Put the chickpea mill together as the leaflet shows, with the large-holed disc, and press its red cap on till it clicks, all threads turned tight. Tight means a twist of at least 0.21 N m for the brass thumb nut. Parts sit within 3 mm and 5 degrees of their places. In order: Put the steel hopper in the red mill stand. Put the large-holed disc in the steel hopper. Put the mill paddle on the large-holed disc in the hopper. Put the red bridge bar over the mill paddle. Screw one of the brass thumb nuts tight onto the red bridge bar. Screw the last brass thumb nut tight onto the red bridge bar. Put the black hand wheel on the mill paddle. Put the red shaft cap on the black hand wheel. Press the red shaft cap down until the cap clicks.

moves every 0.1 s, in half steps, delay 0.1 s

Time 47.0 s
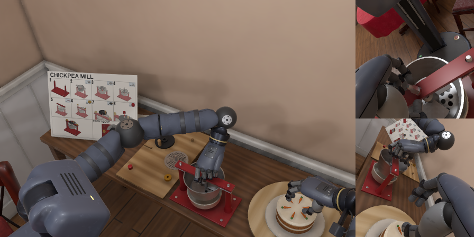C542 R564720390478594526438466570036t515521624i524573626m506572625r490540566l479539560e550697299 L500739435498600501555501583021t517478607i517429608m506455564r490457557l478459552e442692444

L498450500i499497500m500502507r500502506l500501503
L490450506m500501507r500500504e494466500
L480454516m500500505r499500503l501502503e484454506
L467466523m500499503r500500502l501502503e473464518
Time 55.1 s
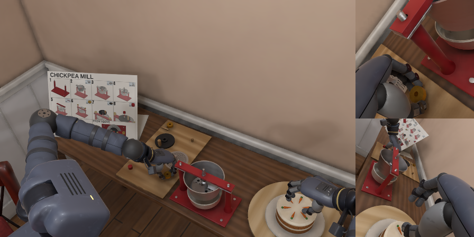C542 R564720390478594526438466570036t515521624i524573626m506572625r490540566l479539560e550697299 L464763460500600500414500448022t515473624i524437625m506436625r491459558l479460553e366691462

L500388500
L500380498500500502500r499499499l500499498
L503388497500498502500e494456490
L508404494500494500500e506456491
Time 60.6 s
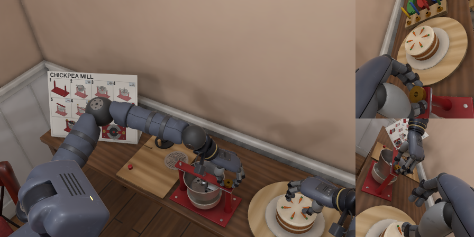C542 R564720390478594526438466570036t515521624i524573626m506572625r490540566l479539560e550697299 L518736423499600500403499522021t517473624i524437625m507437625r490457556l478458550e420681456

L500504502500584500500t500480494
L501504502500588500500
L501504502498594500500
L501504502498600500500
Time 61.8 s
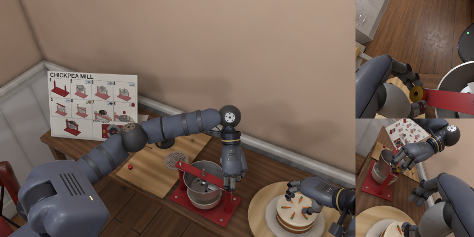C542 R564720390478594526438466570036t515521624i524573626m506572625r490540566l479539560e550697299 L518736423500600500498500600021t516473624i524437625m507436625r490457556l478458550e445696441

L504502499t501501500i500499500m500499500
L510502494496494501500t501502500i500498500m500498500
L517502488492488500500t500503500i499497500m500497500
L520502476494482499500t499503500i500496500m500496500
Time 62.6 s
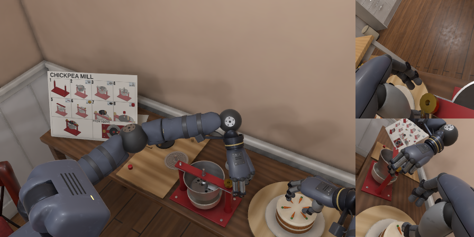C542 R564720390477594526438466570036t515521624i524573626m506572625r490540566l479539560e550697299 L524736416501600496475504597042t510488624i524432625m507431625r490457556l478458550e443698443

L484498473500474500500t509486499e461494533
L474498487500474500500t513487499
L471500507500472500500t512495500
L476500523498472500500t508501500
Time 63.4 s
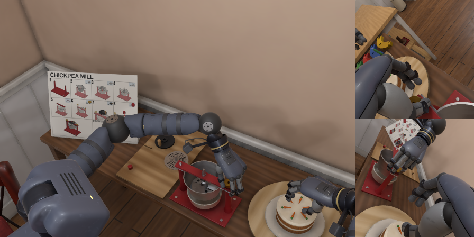C542 R564720390478594526438466570036t515521624i524573626m506572625r490540566l479539560e550697299 L518736420502600496440504580028t525474623i524431625m507431625r490457556l478458550e428697454

L528500521500474500500t494506501
L535500507500474498500t493504501e512484493
L537500493500474498500t492500500
L532500479500476500500t492495500
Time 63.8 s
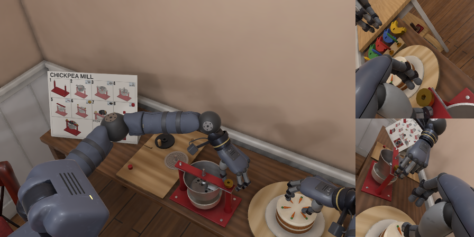C542 R564720390478594526438466570036t515521624i524573626m506572625r490540566l479539560e550697299 L524736423503600497426504567042t518488625i524431625m507431625r490457556l478458550e429694453

L524502471500476500500t495490499
L512500468500474498500t501488499
L497498470500474498500t506487499
L483500477500474500500t510489500
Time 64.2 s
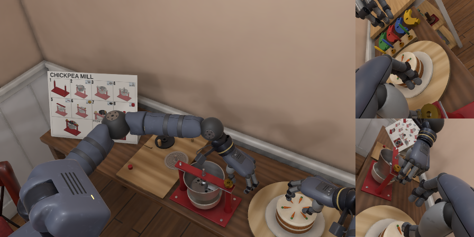C542 R564720390477594526438466570036t515521624i524573626m506572625r490540566l479539560e550697299 L528736418504600498415504552031t505477623i524431625m507431625r490457556l478458550e429690453

L470502488500474502500t511495500
L466502506500472500500t511503501e466466514
L466502520500472500500t509508502
R499500504 L474504531500474500500t506512503
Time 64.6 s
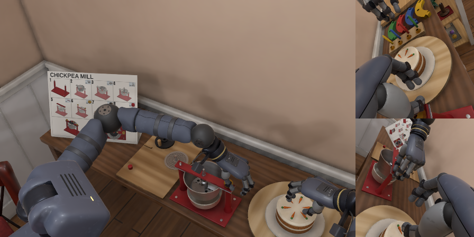C542 R564720389478594526438466570036t515521624i524573626m506572625r490540566l479539560e550697298 L522736418504600499406504534021t521467622i524431625m507431625r490457556l478458550e423684455

L485504535500474500500t500514503
L501504535500474502500t497513502
R500500500 L517502531500474500500t495509501
L528500521502474500500t494505500
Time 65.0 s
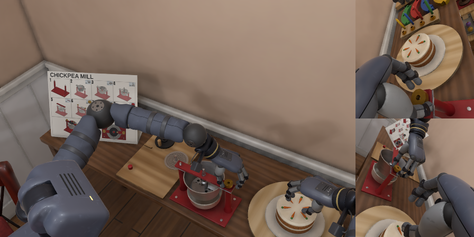C542 R564720390478594526438466570036t515521624i524573626m506572625r490540566l479539560e550697299 L521737424504600499401504515039t524485625i524431625m507431625r490457556l478458550e420681455

L534500513502474500500t493499500
L534502502500474500500t493493500e531478477
L533500492500474498500t495486499e531478475
L523500481500474498500t500482499e529478476
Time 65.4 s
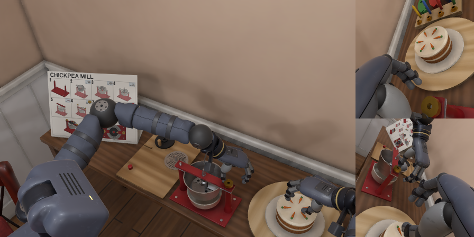C542 R563720390478594526438466570036t515521624i524573626m506572625r490540566l479539560e550697299 L527737427504600500400504496046t509492624i524431625m507431625r490457556l478458550e426677452

L513500472500474500500t507481499
R501500494 L495500470500474500500t511486499
L478500472500474500500t512492500
R498498500 L466502487502472500500t510500501
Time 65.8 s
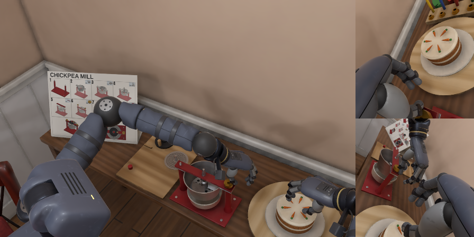C542 R564720389477594526438466570036t515521624i524573626m506572625r490540566l479539560e550697298 L527736422504600501403504478022t516468622i524431625m507431625r490457556l478458550e428673449

L463502499500472500500t506506501
L466502512500472500500t503510502
L472504522500474502500t498512502
L482504531501474502500t495511502e494490499
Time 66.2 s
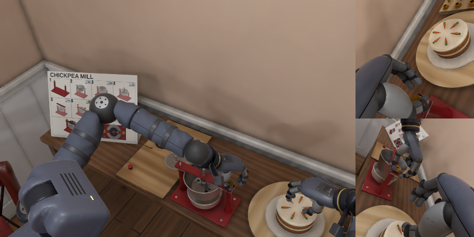C542 R564720389478594526438466570036t515521624i524573626m506572625r490540566l479539560e550697299 L521737423504600501409504459027t526473623i524431625m507431625r490457556l478458550e426670449

L494502540502474500500t494509502e501490494
L511502540502474500500t493504501
L522502534500474500500t492498500
L529504524502474500500t492490499
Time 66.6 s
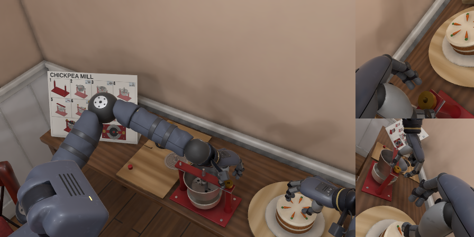C542 R563720390478594526438466570036t515521624i524573626m506572625r490540566l479539560e550697299 L521736429503600502419504442049t519495625i524431625m507431625r490457556l478458550e428669447

L532504512502472500500t494482499
L528502495500472500500t501479499
L519500480500474500500t507482499
R501500496 L506500468500474500500t510489499
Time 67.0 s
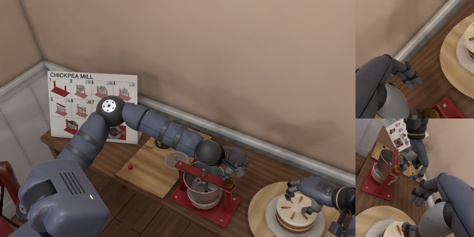C542 R564720390478594526438466570036t515521624i524573626m506572625r490540566l479539560e550697299 L526737431502600503432504427027t509473623i524431625m507431625r490457556l478458550e435669442

L490500465502474500500t509497500e524486469
L476502471502474500500t508504501e515482475
L468502480500474500500t505509502
R498498501 L465502491500474500500t501513503
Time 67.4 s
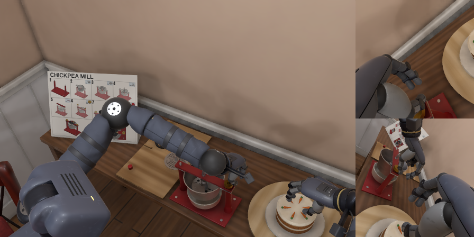C542 R564720389477594526438466570036t515521624i524573626m506572625r490540566l479539560e550697298 L523737425503600503447504415019t523465621i524431625m507431625r490457556l478458550e438667438

L464502503500474502500t496515503
L468504519500474502500t493513502
L476502531501474502500t492509501
R499500504 L485502525501482502500t491502500
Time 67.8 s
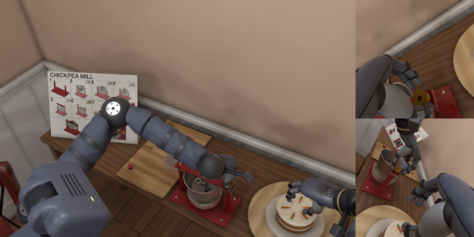C542 R564720389478594526438466570036t515521624i524573626m506572625r490540566l479539560e550697298 L517737427502600504464504407041t523487624i524431625m507431625r490457556l478458550e438666438

Lt491495500
Lt493491500
R500500500 Lt495490500
Lt498489499
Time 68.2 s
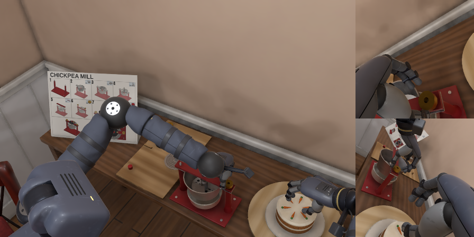C542 R564720390478594526438466570036t515521624i524573626m506572625r490540566l479539560e550697299 L516737429501600504467504406040t513486625i524431625m507431625r490457556l478458550e438666438

L501500504t500489499
R500500500 L504500516500490500500t502489499
L507500529500480500500t503490499
L514500528500476500500t506489499
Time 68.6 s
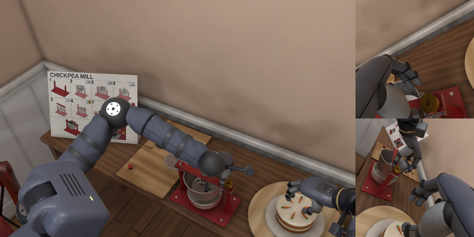C542 R564720390478594526438466570036t515521624i524573626m506572625r490540566l479539560e550697299 L517737431501600504473504404040t510486625i524431625m507431625r490457556l478458550e439667437

L521500524502474500500t508485498
L526498513502472500500t511480498
L529498501500470498500t516476498
L530502481500472498500t520482498e539526468
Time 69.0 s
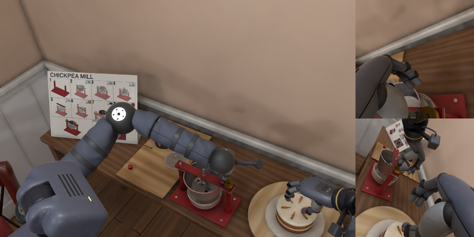C542 R563720390478594526438466570036t515521624i524573626m506572625r490540566l479539560e550697299 L520736434501600504492504400025t512471622i524431625m507431625r490457556l478458550e444669433

L521504464502472500500t512496500i500499500m500499500e541536469
L502500459500474500500t499506502i500498500r500503503l500501501e532536479
L483498461500474500500t494509503m500499500r500502506l501502505e519530488
L474500473500478500500t493509502m500499500r500501505l501503505e509522498
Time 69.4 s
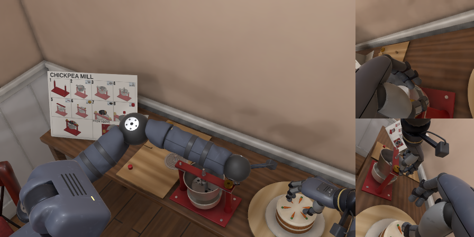C542 R564720389478594526438466570036t515521624i524573626m506572625r490540566l479539560e550697299 L521737425499600504512504401028t519472624i524430625m507430625r490460559l478459552e451677429

L477500486500484500500r500500503l501501506e500514506
L485500494r500500502e500510506
Lr500500502l500500503e499504504
Lr500500502
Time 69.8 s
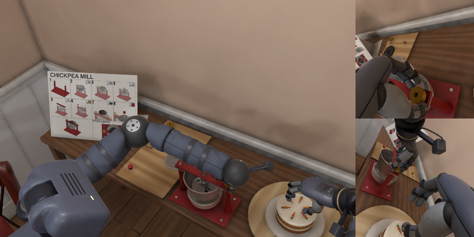C542 R564720390478594526438466570036t515521624i524573626m506572625r490540566l479539560e550697299 L518737423499600504519504402033t515477625i524429625m507429625r490459563l479461558e451679430

Lr500500502
Lt500496500i500504500m500503500r500500503l500500501
L498500500500502500500t500494500i500505500m500505500
L498500500500504500500i500505500e499508506
L498500500500508500500t499500500i500505500m500505500e498514510
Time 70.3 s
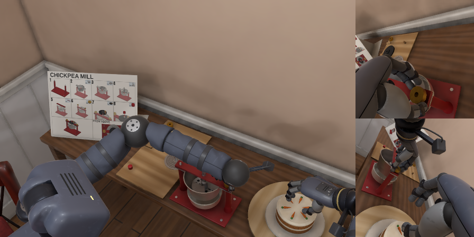C542 R564720390478594526438466570036t515521624i524573626m506572625r490540566l479539560e550697299 L518737423499600504518504402027t515475625i524433625m507433625r490460566l478461559e451679430

L498500501500510500500i500505500m500505500e497514512
L500500502500514500500t499501499i500505500m500505500
L500500500500520500500t500487497i499504499m499503499r500500499
L499500498500532500500t502474492i498508497m499507496r500500497l501500497
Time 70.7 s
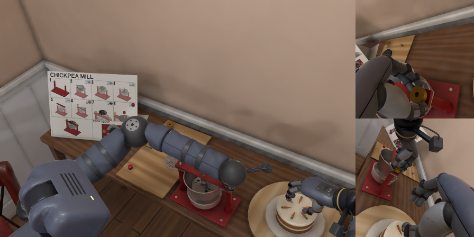C542 R564720390478594526438466570036t515521624i524573626m506572625r490540566l479539560e550697299 L518737423499600504509504401024t515477625i524438626m507437626r490459566l478461559e449681433

L499500496500542500500t502471491i498509496m499508495
L499500498500550500500t501477493m500508496r500500497
L498498500498554500500t500477493i498512496m500510496r500500497l501499498
L496498499498556500500t500475491i498514495m500512495l501499498e460490537
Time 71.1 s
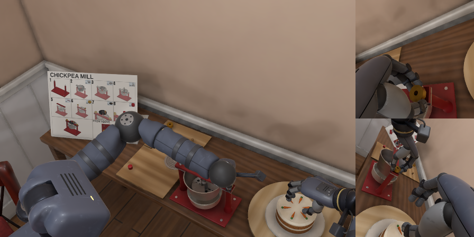C542 R564720390477594526438466570036t515521624i524573626m506572625r490540566l479539560e550697299 L518737423501600504477504403021t517472624i524436625m506436625r490460563l479461557e443680440

L497500497500556500500t500472489i498516494m500513494r500500497l500500498
L497500497500556500500t499470488r500500497l500500498
L497498497500554500500t499471489i497517494m500513494l500500498
L497498497500536500500r500499497l500499498
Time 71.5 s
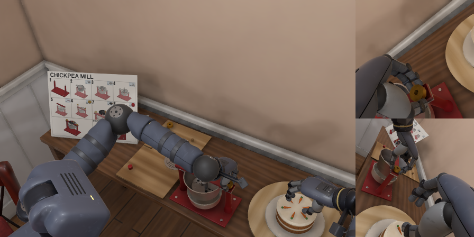C542 R564720390477594526438466570036t515521624i524573626m506572625r490540566l479539560e550697299 L518737423502600504440504420020t518471624i525435625m506436625r490460559l479460554e434679447

hold
hold
L499500496498534500500t498473489i498519493r499499499l500499499e473498518
L499500498498568500500
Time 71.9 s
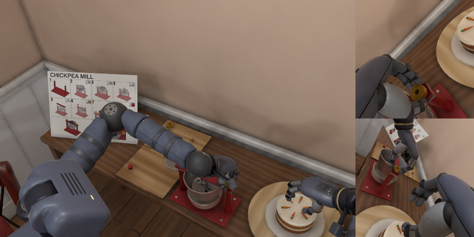C542 R564720390477594526438466570036t515521624i524573626m506572625r490540566l479539560e550697299 L517737423502600504430504429020t518470624i523434626m506437624r490459557l479459552e430679450

L499498498498580500500
L499500498498582500500t497473490i497520493m500512495r500499499
L499500496500584500500
L497498495500578500500
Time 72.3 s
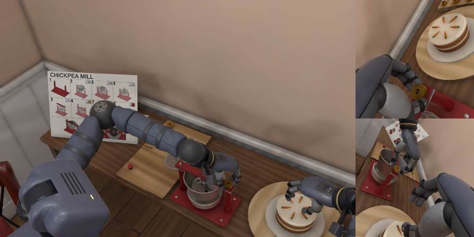C542 R564720390478594526438466570036t515521624i524573626m506572625r490540566l479539560e550697299 L517737424504600501402504480019t520470624i523433626m506439624r490458556l478458551e419685457

L498498491498550500500t492474489i498522492m500508496
hold
Lt487475490i498524492m500506497
hold
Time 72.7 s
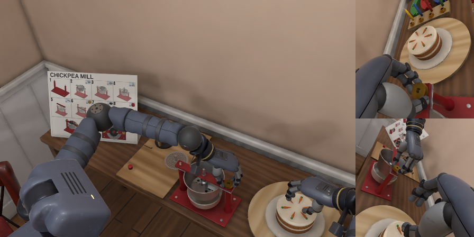C542 R564720390478594526438466570036t515521624i524573626m506572625r490540566l479539560e550697299 L517737424504600500400504508017t524469623i523432626m505441624r490457556l478458551e417687458

Lt495481494i498518495m500505498
Lt496494498i498506498m501502499
L498496491t500501500i499499500m501499500
Lt500502500i499498500m501498500
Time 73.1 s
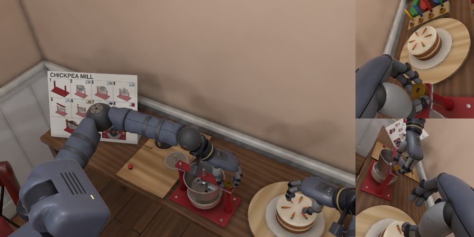C542 R564720390478594526438466570036t515521624i524573626m506572625r490540566l479539560e550697299 L517737424504600500400504508019t525469624i524431626m505440624r490457556l478458551e417688458

L499494489t499503500i499497500m500496500
Lt499504500i499496500m500495500
L500490490t495513500i500490499m501485500r500500503l500501502
L500470492t494512501i500492499m502481500r500501504l501502506e501480496
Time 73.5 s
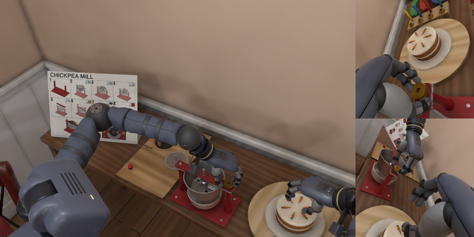C542 R564720390478594526438466570036t515521624i524573626m506572625r490540566l479539560e550697299 L517736424504600500400504509031t523475624i523425626m505433624r490458557l478459552e417687458

L498450500500496502500t493509501i500496499m502482500r500502507l500501504e497468495
L490442522500486502500i500501500m501494501r500501504e484468500
L478448548498478501500t497502500m500502501r500499503l500500502e470472505
L463464581498466501500r500500502
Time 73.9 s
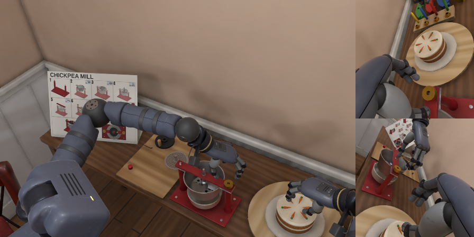C542 R564720389478594526438466570036t515521624i524573626m506572625r490540566l479539560e550697299 L515725428504600500400504500049t516484625i523421625m506419625r490459563l478460556e414681458

L451484607498456501500r500500502
L445506620500446502500l500500502
L445522622500440502500r500500502e441500514
L445530620500436502500r500501501e450502510
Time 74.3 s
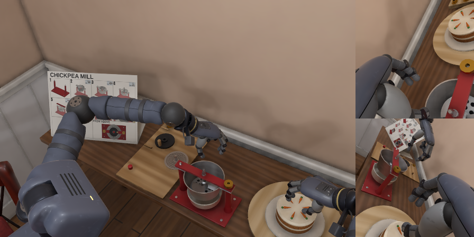C542 R564720390478594526438466570036t515521624i524573626m506572625r490540566l479539560e550697299 L503725452503600500407503462048t516485624i523422626m506421625r490459565l478460559e400680461

L446534618500432502500r500501501l501501501e459506508
L448540619500430502500e474510506
L448544619500428502500e484512504
L448548617500428502500e493516504
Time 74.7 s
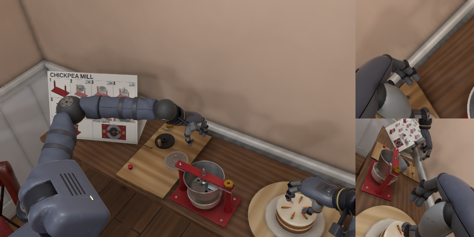C542 R564720390478594526438466570036t515521624i524573626m506572625r490540566l479539560e550698299 L491733478502600499439501421048t516485624i523422626m506421625r490460566l479461560e393682463

L448548617500428502500e505518503
L448552617500430502500e512522503
L449554615501432502500e522524501
L449556613501436504500e533526500
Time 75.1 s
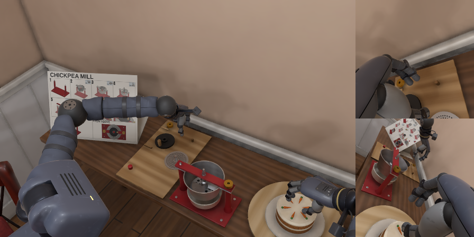C542 R564720390478594526438466570036t515521624i524573626m506572625r490540566l479539560e550697299 L478744503501600500487500401048t516485624i523422626m506421625r490460566l479461560e395687464

L450556611501440502500e537532499
L452558610501448502500e542538496
L453558604500456502500e549542494
L465550584500468500500
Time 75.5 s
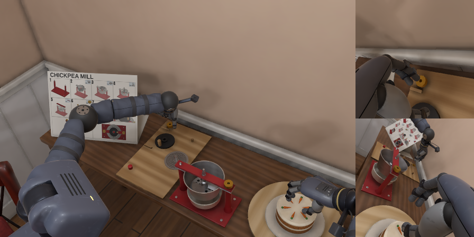C542 R564720390478594526438466570036t515521624i524573626m506572625r490540566l479539560e550697299 L467757527500600499526499404048t516485624i523422626m506421625r490460566l479461560e404695463

L475540558502480500500
L489522528502490500500
L498506508
hold
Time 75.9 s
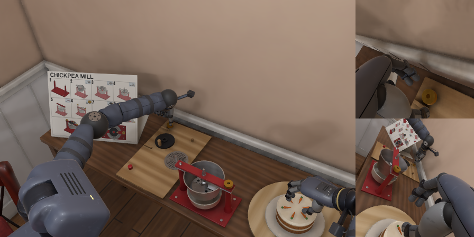C542 R564720390478594526438466570036t515521624i524573626m506572625r490540566l479539560e550697299 L463762534500600500536500407048t516485624i523422626m506421625r490460566l479461560e409699462

hold
L504512501t499496500i500504500m500504500
L505526503t499495500i500505500m500505500
L506532501i500505500m500505500
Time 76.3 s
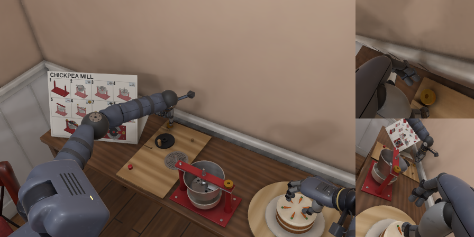C542 R564720390478594526438466570036t515521624i524573626m506572625r490540566l479539560e550697299 L464765535500600500536500407043t515482624i523425626m506425625r490460566l479461560e410701462

L504528501t500496500i500505500m500505500
L502522500t500496500i500506500m500505500
L500518500t500496500i500506500m500505500
L500512500t500496500i500506500m500505500
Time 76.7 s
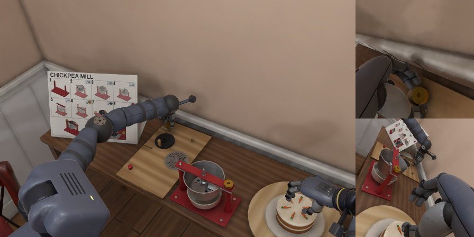C542 R564720390478594526438466570036t515521624i524573626m506572625r490540566l479539560e550697299 L464770535500600500536500407031t515477625i523432626m506431625r490460566l479461560e412704461

Lt500495500i500506500m500505500
L500500500t500495500i500506500m500505500
Lt500495500i500506500m500505500
Lt500496499i500503499m500502499
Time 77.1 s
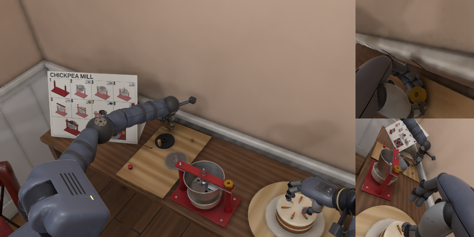C542 R564720390478594526438466570036t515521624i524573626m506572625r490540566l479539560e550697299 L464770535500600500536500407023t515475625i524437626m506436626r490460566l479461560e412704461

Lt501488497i499505498m500504498r500500498l500500498
Lt502480494i499508497m500507496r500500497
L500500500t502479493i498510496m500509496l501500497
Lt502479493i498511496m499510496r500500497l501499497
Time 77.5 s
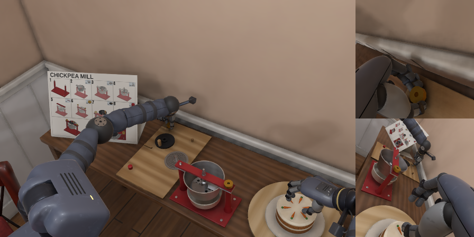C542 R564720390478594526438466570036t515521624i524573626m506572625r490540566l479539560e550697299 L464771535500600500536500407021t515472624i524438625m507436625r490460564l479461558e412705461

Lt502480494r500500497
L500496500r500500497l501500498
L500482498i499511497r500500497l500500498
L500464492500498500500
